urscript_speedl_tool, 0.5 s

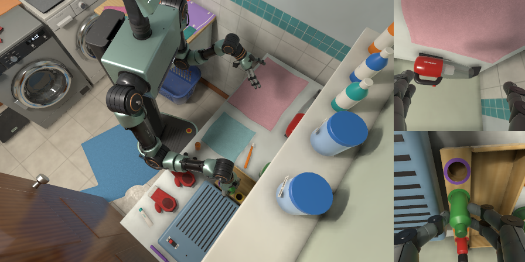R 163 1086 137, 26 95 -18, 63 -2 77, 21, tips 0 -20 145, 12 19 147, -12 18 146. L 325 971 698, 72 64 -25, 33 0 95, 126, tips 0 75 145, 12 -74 147, -12 -74 147. Base. Camera 2033, 0 93 37, 100 0 0

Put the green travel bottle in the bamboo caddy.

speedl(in_tool([0.005, 0.001, 0.014, 0.00, 0.00, 0.00]), a=5) # right
rq_move(241) # right
set_thumb([0.000, 0.000, 0.000]) # right
set_index([0.000, 0.000, 0.000]) # right
set_middle([0.000, 0.000, 0.000]) # right
speedl(in_tool([0.000, 0.000, 0.000, 0.00, 0.00, 0.00]), a=5) # left
rq_move(0) # left
set_thumb([0.000, 0.000, 0.000]) # left
set_index([0.000, 0.000, 0.000]) # left
set_middle([0.000, 0.000, 0.000]) # left
set_base([0.000, 0.000, 0.000])
